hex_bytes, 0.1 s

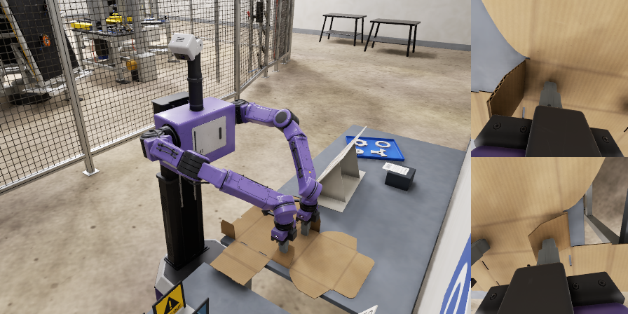R 181 907 963, 8 99 10, -62 12 -78, 0. L 287 938 1093, 0 100 0, -62 0 -78, 0. Base. Camera 1733, 0 47 88, 100 0 0

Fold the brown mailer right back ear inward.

7FD80684180C7FC801FFF800800800800800800FFF800800800
